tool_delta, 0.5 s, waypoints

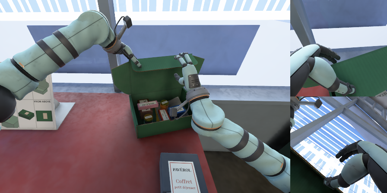R 111 198 420, -23 14 96, -3 -99 14, 50, tips 13 8 104, 18 71 106, 4 71 105. L -33 209 484, 67 75 -1, 22 -21 -95, 65, tips 12 0 105, 17 -78 105, 3 -78 105. Base. Head 2 24. Camera 1281, -1 62 79, 100 1 0

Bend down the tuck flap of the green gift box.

R492503492500500500501t500500500i500500500m500501500 L495496506500500500497t496497499i500500500m500500500 B500500500 E501500
